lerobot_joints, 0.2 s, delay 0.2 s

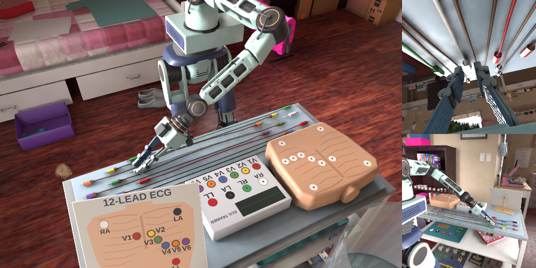R joints -18 91 -55 104 128 5 150, 428 -424 36, 4 -78 -62, 100 6 -1, 23. Torso joints 418. Base. Camera 1157 -542 860, -65 31 -69, 43 90 0
{"j1.pos": -17.8, "j2.pos": 90.5, "j3.pos": -54.7, "j4.pos": 104.2, "j5.pos": 128.0, "j6.pos": 4.9, "j7.pos": 150.2, "grip.pos": 17, "t1.pos": 417.7, "forward.pos": 0.0, "left.pos": 0.0, "turn_left.pos": 0.0}

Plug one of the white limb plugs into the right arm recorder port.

{"j1.pos": -17.4, "j2.pos": 92.6, "j3.pos": -54.9, "j4.pos": 102.9, "j5.pos": 128.9, "j6.pos": 5.5, "j7.pos": 150.6, "grip.pos": 17, "t1.pos": 417.6, "forward.pos": -0.1, "left.pos": 0.0, "turn_left.pos": 0.0}
